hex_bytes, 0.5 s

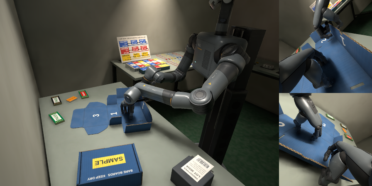R 12 594 1037, 10 99 1, -99 10 -8, 15, tips 17 17 108, 25 54 109, 6 44 75, -13 40 67. L -50 625 902, 0 100 0, 35 0 -94, 51, tips 17 -13 124, 27 -80 125, 6 -80 124, -16 -80 121. Base. Camera 644, 1 46 89, 100 -3 0

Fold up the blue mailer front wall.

7F77EF7FD817803820FFF80C8CF7CA7FA7817938008017C57FF7F87CF8008008008008008008057F67F67F2800800800800800800800800800800800800
